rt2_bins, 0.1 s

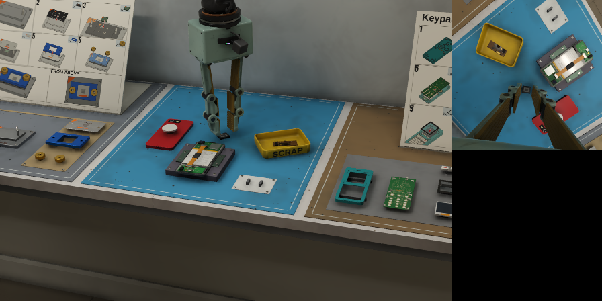R 616 606 41, 0 -1 -100, -70 -72 1, 32. Camera 1147 -842 796, -30 83 -47, 95 32 -4

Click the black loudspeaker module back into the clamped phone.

0 128 128 127 128 128 128 209
